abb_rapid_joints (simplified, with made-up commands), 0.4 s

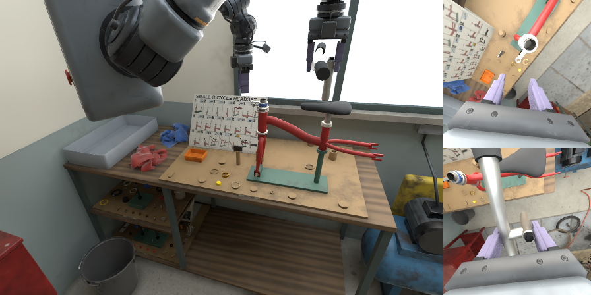R joints 138 30 -132 96 -73 38 -73, 515 -240 539, 0 0 -100, 64 -77 1, 61. L joints 123 13 -119 105 -62 26 -25, 448 47 430, -1 0 -100, -43 -90 0, 49. Torso joints 522. Base. Camera -79 -694 698, 42 75 -50, 85 -52 -6
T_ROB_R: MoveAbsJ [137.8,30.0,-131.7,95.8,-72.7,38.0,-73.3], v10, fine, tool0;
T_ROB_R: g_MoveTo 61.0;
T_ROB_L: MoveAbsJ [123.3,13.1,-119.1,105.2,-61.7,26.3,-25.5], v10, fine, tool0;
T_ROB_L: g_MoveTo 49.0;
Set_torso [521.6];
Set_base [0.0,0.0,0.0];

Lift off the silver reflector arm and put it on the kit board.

T_ROB_R: MoveAbsJ [137.9,30.0,-131.7,95.7,-72.7,38.3,-73.4], v10, fine, tool0;
T_ROB_R: g_MoveTo 51.0;
T_ROB_L: MoveAbsJ [120.6,1.8,-124.7,88.0,-57.2,31.5,-53.3], v200, fine, tool0;
Set_base [0.1,0.2,0.0];
